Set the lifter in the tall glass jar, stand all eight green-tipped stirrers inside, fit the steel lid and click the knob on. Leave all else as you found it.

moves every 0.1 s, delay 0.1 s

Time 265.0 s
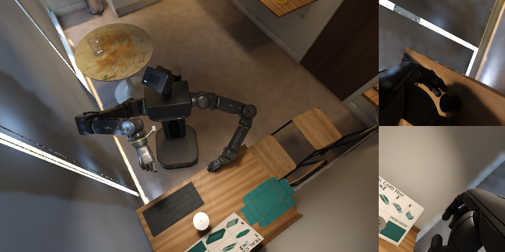C565 R464710301518590462538457418014t514520590i514559592m505537562r492534555l482533550e379710354 L545840327506594466598500518038t513486604i520436605m506435605r492466555l482467550e595775407

Lt500496500i500505500m500505500
Lt500496500i500505500
Li500505500m500504500
Lt500496500i500505500m500505500
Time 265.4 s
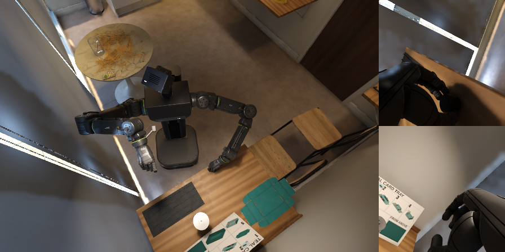C565 R464710301518590462538457418014t514520590i514559592m505537562r492534555l482533550e379710354 L544840327506594466598500518025t513480604i520443605m506442605r492466555l482467550e595775407

Lt500501500i500501500
Lm500505500
Lm500505500
Lm500505500
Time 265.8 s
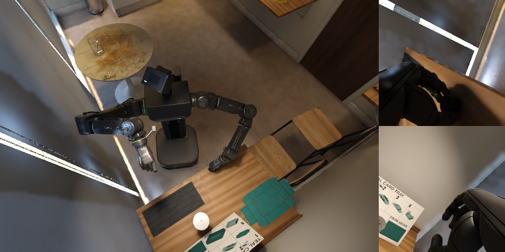C565 R464710301518590462538457418014t514520590i514559592m505537562r492534555l482533550e379710354 L544840327506594466598500518022t513480605i520445606m506446605r492466555l482467550e595775407

Lt500494499i500503499m500501499
Lt500488498i499505499m500501499r500500498l500500498
Ll501500498
Lm499504498r500500497
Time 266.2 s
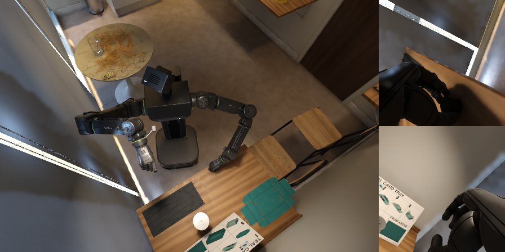C565 R464710301518590462538457418014t514520590i514559592m505537562r492534555l482533550e379710354 L545840327506594466598500518020t512479604i520446605m506447605r492466554l482467549e595775407

Lt501490497i500506498m499505497l501499498
Lt502488497i499507498m499506497r500500498
Lr500500498l500500498
Lr500500498l500500498
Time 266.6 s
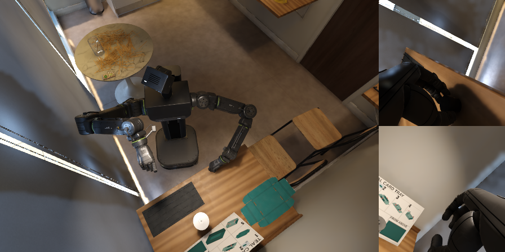C565 R464710301518590462538457418014t514520590i514559592m505537562r492534555l482533550e379710354 L544840327506594466598500518019t512478604i520446605m505448605r492466552l483466547e595775407

Lr500500498
hold
L499490501t501488497r500500498l500499498
L499474500
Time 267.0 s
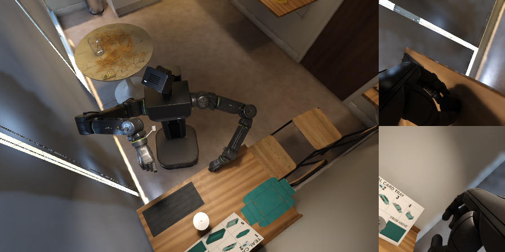C565 R464710301518590462538457418014t514520590i514559592m505537562r492534555l482533550e379710354 L544840327506594466598500518019t513478604i519446605m505448605r492466549l482466545e595775407

L496459492500498500500
L492451477500493500500
L486449463500487500500r500499499l500499499e495499472
L483451452500482499500
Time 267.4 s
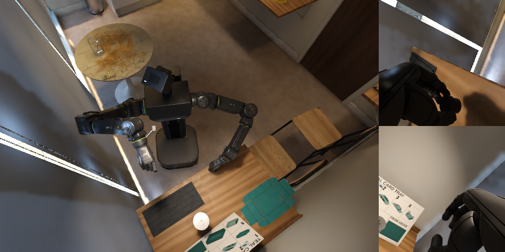C565 R464710301518590461538457418014t514520590i514559592m505537562r492534555l482533550e379710354 L543828323507594467598500522019t512478604i519446605m505448605r492466548l482466543e596772406

L481453446500479499500
L480455444500477500500t501487497i500507498r499499499
L479455443499476500500t501485496i499508498m500506498
L479456443499476500500t501484495i499509497r500499500
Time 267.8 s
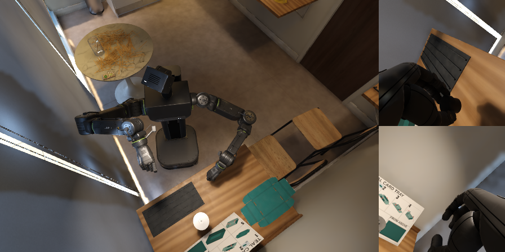C565 R464710300518590462538457418014t514520590i514559592m505537562r492534555l482533550e379709354 L538814306515594470590500543019t512478604i520446605m505448605r492465547l482465543e592774393

L478457442499476500500t502483495m500507497r500499500
L478458441499476500500
L478459441499476500500
L478460440499475499500
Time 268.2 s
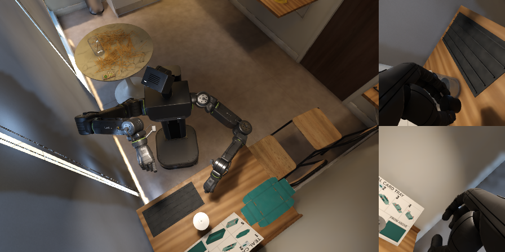C565 R464710301518590461538457418014t514520590i514559592m505537562r492534555l482533550e379709354 L532801288522594475576500565018t512478604i520446605m505448605r492464547l482465543e583774375

L478461440499475499500
L477463439499476499500e446470449
L477468438499476499500e440463452
L478474436498477499500e432461455
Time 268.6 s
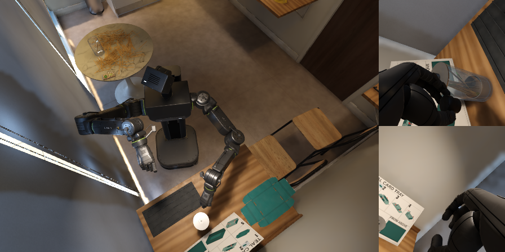C565 R464710301518590461538457418014t514520590i514559592m505537562r492534555l482533550e378709355 L525789268528594482556499583018t512478604i520446605m505448605r491464547l482465543e568768357

L480485441498479499500e429469463
L483498451498483499500e432481472
L488505466499488499500
L493507482
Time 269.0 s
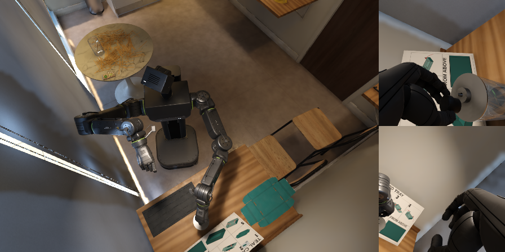C565 R463710300518590462538457418014t514520590i514559592m505537562r492534555l482533550e378709355 L519785250531594488537499593018t512478604i520446605m505448605r491464547l482465543e547758344

hold
hold
L501501501499500500500t502489497i499507498m500504499
hold
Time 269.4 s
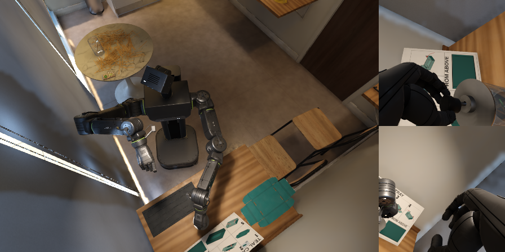C565 R463710301518590462538457418014t514520590i514559592m505537562r492534555l482533550e378709355 L518786247532594489533499594018t512478604i520446605m505448605r491464547l482465543e539756342

hold
L500501501
L500503500
L499504499
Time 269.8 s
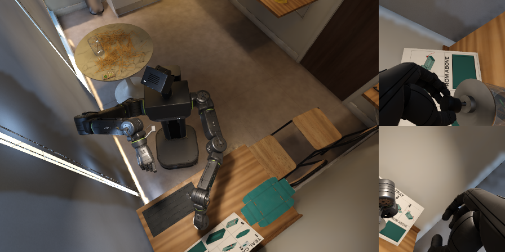C565 R463710301518590462538457418014t514520590i514559592m505537562r492534555l482533550e378709354 L518786247532594489533500594019t512478604i520446605m505448605r491464547l482465543e539757342

L499505499
L499505500
L500505501
L501505501
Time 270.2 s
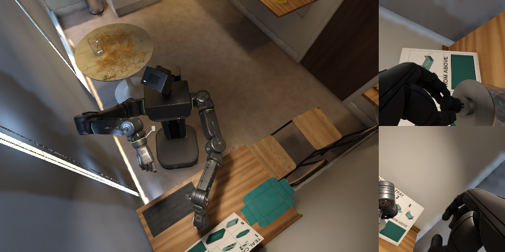C565 R463710301518590462538457418014t514520590i514559592m505537562r492534555l482533550e378709354 L517788246532594489533500594019t512478604i520446605m505448605r491464547l482465543e538757342

L501505501
L501506502
L500507502
L500507502
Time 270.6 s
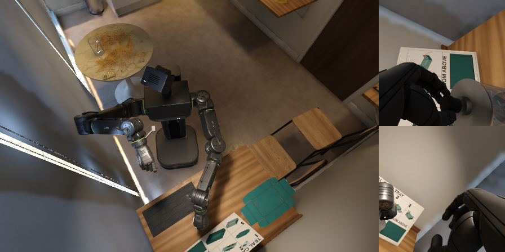C565 R463710301518590462538457418014t514520590i514559592m505537562r492534555l482533550e378709354 L518790246532594489533500594019t512478604i520446605m505448605r491464547l482465543e538758342

L500507502
L500505502
L501499502t502486497i499508498m500505498
Lt502486496m500506497
